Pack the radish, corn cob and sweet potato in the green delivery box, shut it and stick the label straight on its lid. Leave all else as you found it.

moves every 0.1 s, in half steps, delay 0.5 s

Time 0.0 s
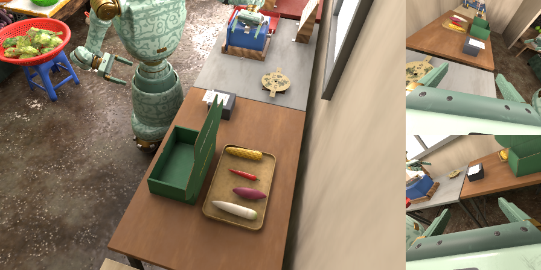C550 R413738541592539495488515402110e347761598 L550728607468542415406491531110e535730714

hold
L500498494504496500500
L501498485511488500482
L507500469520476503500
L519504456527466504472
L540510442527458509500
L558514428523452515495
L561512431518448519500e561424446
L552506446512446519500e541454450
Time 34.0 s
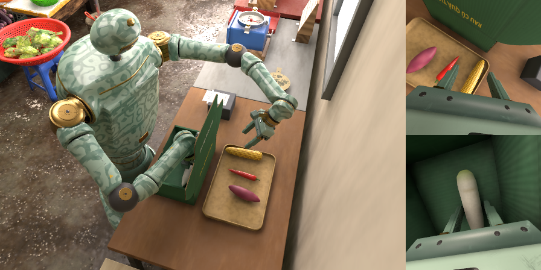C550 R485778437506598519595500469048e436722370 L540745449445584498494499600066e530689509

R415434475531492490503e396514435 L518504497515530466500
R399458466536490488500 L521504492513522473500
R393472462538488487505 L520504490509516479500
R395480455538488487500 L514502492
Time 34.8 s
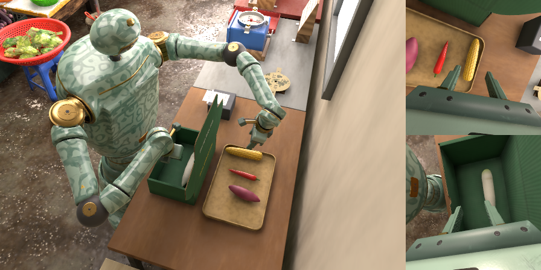C550 R466751431513589543597498476056e417716355 L546747448482595525524480595057e527681500

R553504400487502501500
R573504407478506500500
R572504414476508499500
R550502429479508495500
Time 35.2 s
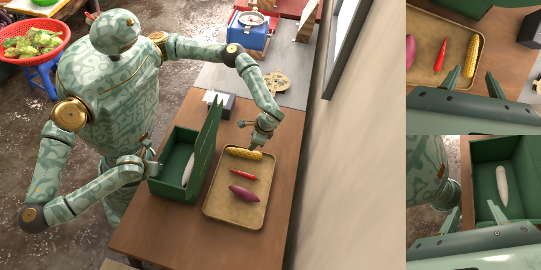C550 R449748417517576563598494482066e379713349 L547747448486595527525477594057e526681498

R525502448482508492500
R508502471489506494500
hold
hold
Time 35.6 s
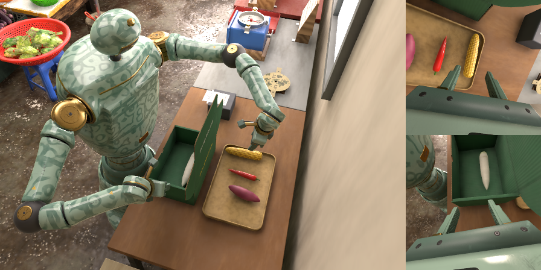C550 R460749396519581556598491480066e378709348 L548748448485595527525477594057e526681498

R500500500
L498502501
L495518504
L495540508
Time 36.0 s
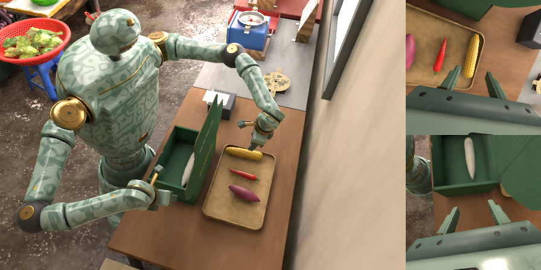C550 R465750387524585547596485477066e380708347 L547747448485595527525477594057e526681497

L492562514
L489576515
L487578516
L489572517
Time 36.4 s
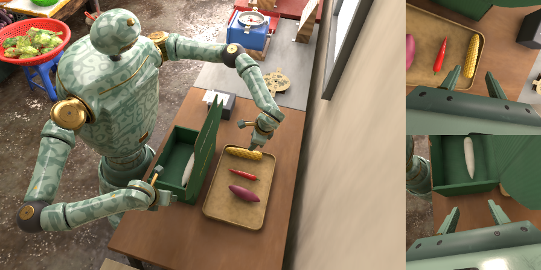C550 R465750387524585546596485477066e380708347 L547748448485595527525477594057e526681497

L491558514
L494542511
L496526506
L497512503
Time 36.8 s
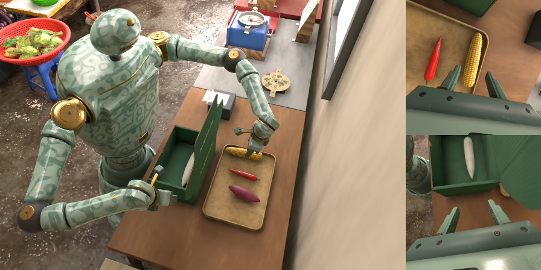C550 R465750387524585546596485477066e380708347 L546762450485595527525477594057e528688499

L499504503
hold
hold
L500500500498498501481
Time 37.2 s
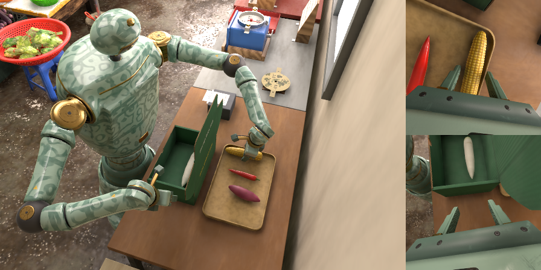C550 R465750387524585546596485477066e380708347 L544774453485595527525477594057e528695501

hold
L498500501500500500500
hold
hold
hold
